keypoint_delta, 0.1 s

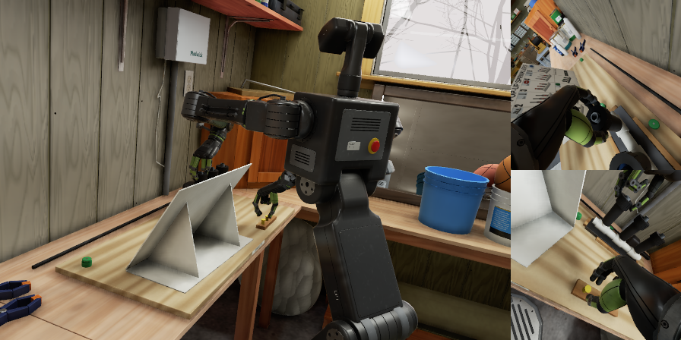R 98 513 1433, 0 100 0, -92 0 38, 25, tips 15 27 125, 24 67 125, 6 67 125, -10 40 66, -21 39 60. L -161 407 1492, 0 100 2, 50 -2 87, 49, tips 15 -15 125, 24 -79 126, 6 -79 126, -10 -40 66, -22 -39 59. Base. Camera 584, 3 24 97, 99 -12 0

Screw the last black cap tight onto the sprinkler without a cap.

R499499500497501501505501498t500500500i499500500m500500500r500500500l500500500 L500500500491501487510500513t500499500i500501500m500501500r500500499l500500500 B500500500
